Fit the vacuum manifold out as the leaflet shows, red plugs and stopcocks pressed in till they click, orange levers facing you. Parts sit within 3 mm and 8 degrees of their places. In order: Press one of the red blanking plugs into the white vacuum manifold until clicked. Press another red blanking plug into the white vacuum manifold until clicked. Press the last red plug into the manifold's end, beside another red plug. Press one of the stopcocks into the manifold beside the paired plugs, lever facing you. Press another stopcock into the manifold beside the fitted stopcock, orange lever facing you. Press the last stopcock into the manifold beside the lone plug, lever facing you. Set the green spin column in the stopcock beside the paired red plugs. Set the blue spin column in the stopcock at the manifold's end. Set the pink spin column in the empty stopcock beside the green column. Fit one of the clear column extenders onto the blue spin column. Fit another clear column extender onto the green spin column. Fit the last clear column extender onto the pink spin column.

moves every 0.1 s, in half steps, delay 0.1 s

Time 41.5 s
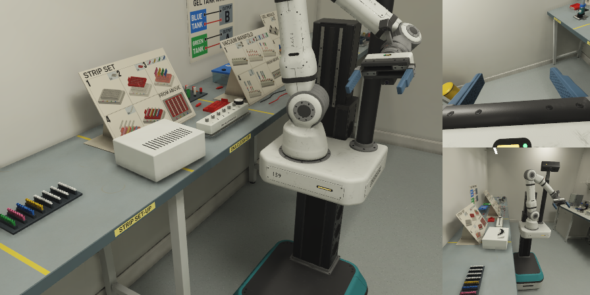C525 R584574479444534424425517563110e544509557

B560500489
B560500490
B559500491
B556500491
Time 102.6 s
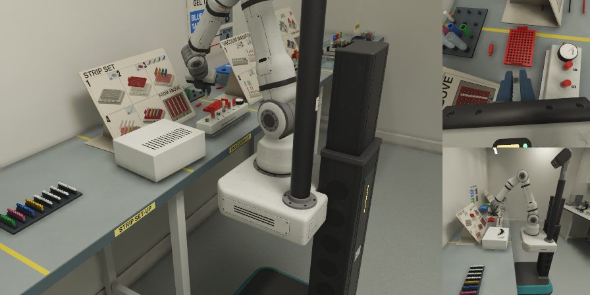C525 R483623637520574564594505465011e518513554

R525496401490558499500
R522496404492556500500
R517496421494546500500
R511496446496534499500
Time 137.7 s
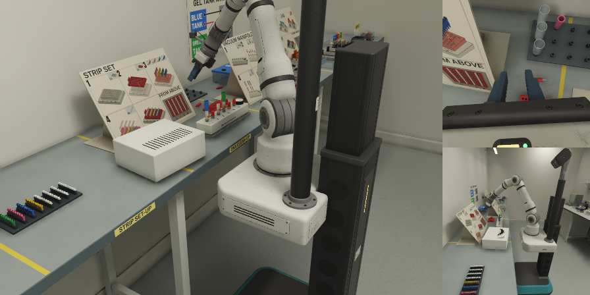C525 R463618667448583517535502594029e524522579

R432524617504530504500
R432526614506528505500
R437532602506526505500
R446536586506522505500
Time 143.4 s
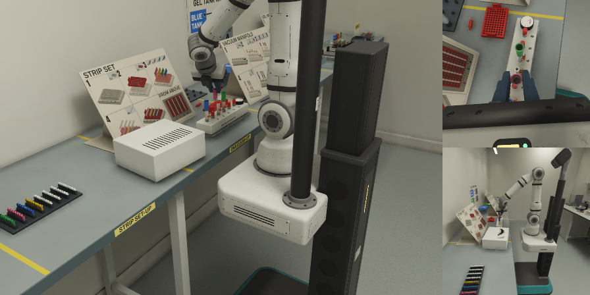C525 R491613607519579558595500469019e538507531

R510512533
R508512526
R505512515500500500500
R503514508
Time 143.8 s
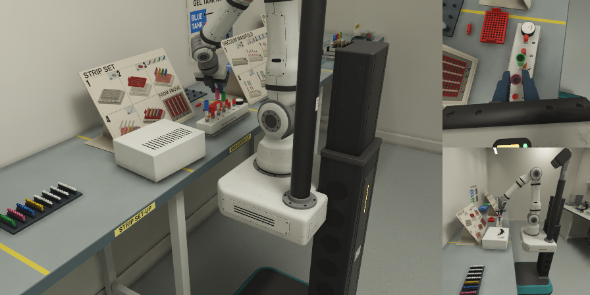C525 R493615614519579558595500469019e536507533

R500514503
R500514500
R500514500
R500514500
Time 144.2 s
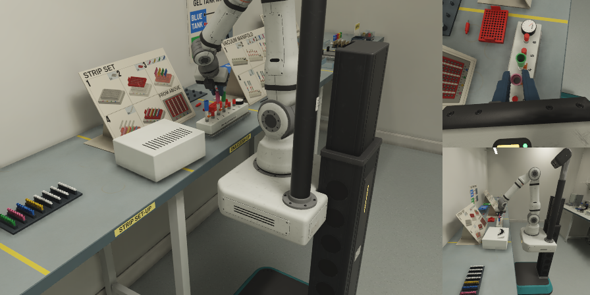C525 R494618614519579558595500469019e533507536

R500512500
R500510500500500500497
hold
hold
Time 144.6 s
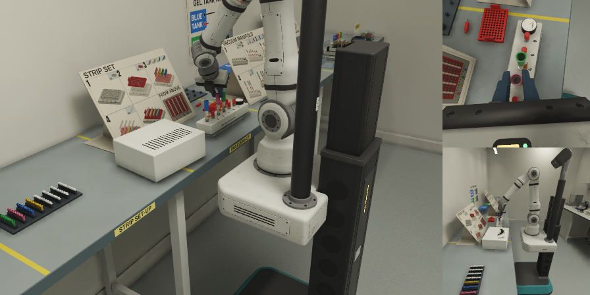C525 R493620614519579558595500469019e532507537

hold
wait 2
R499500501500500500500
hold
hold
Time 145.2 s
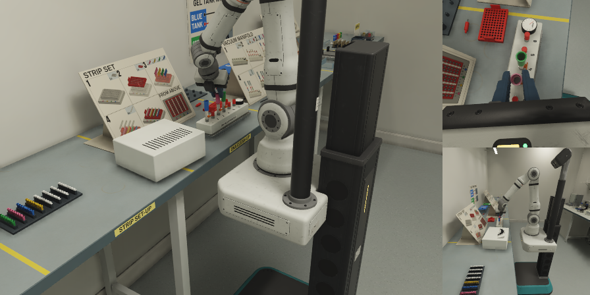C525 R493620615519579558595500469019e532508537

R500500500
R500500500500500500509
hold
hold
hold
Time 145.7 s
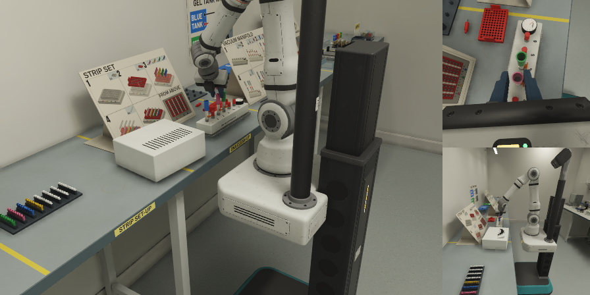C525 R493620615519579558595500469028e532508537

hold
hold
hold
hold
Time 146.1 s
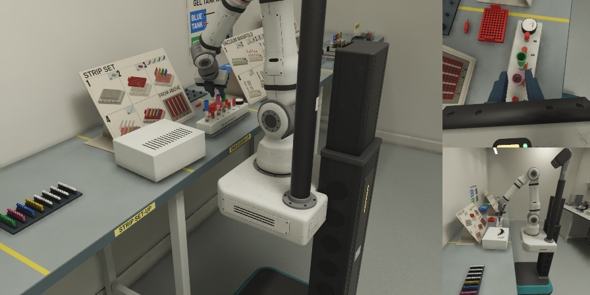C525 R493620615519579558595500469028e532508537

R500486500497500500500
R501472501497498500500
R496468510500494500500
R486474525503486500500
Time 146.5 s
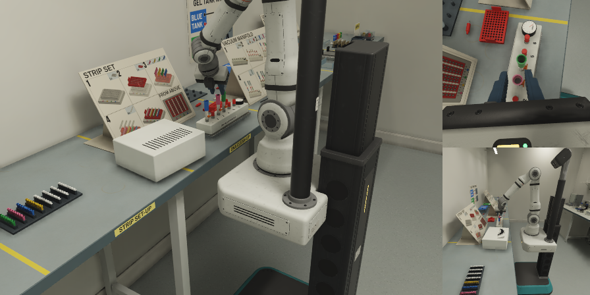C525 R493616615518580558595500470028e534507535

R467484551506470500500
R454494577508454500500
R447506595508446500500
R443514602508440500500
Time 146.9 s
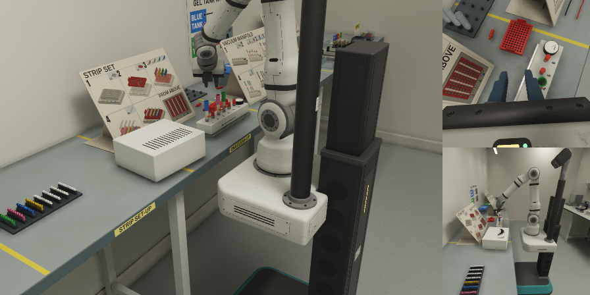C525 R486613628503577564600500494028e533507537

R443518605507438501500
R445518603506440503500
R444516601503440503500
R444516598501438501500
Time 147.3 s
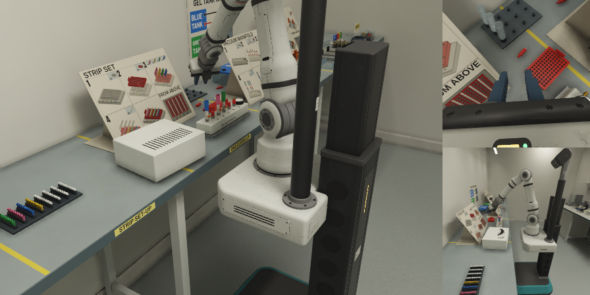C525 R474617650475574563593500537028e526511552

R443514596500438503500
R440514597499440501500
R440516591497444500500
R443518581496448499500
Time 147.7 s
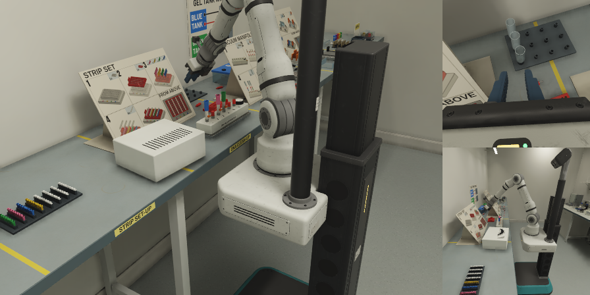C525 R461621671450574546568501573028e521519573

R456514558497462497500
R469512537501476496500
R482504516503488497500
hold
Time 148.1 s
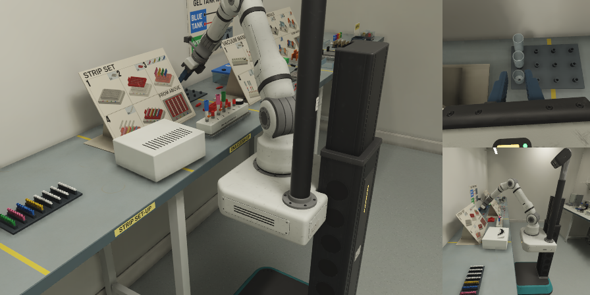C525 R453624682442576531547500588028e517530589

hold
hold
R493508505500500500504
R488520508
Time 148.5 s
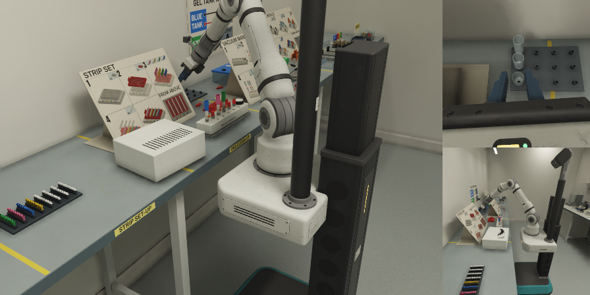C525 R452624682442576531547500588028e517531589

R488534508
R493540505
R499538501
R500528500500500503500
